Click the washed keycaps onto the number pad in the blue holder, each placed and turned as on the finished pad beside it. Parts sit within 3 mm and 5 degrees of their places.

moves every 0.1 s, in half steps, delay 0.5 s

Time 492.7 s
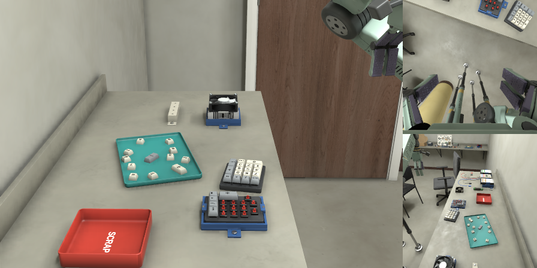C523 R580559439498600501475498597120e579541517

hold
B504498500
B514494500
B527488500
B540482500
B549477500
B554475500
B554475500
B552476500
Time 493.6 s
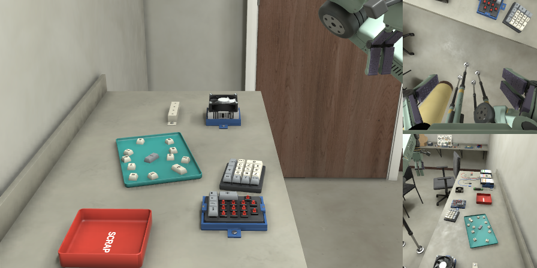C523 R576559442498600501475498597120e574541521

B546479500
B534484500
B522489500
B509495500
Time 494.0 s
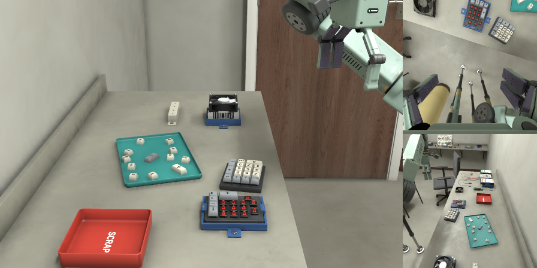C523 R555559456498600501475498597120e554541535

hold
hold
hold
hold
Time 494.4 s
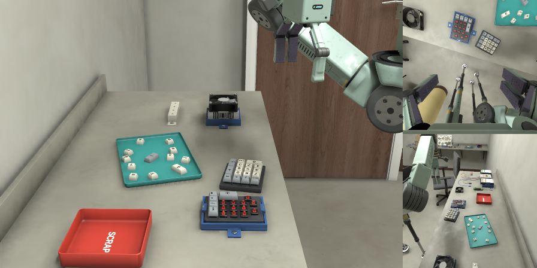C523 R541560466498600501475499597120e540541545

hold
hold
R486508510499500504500
R469516523499500506500
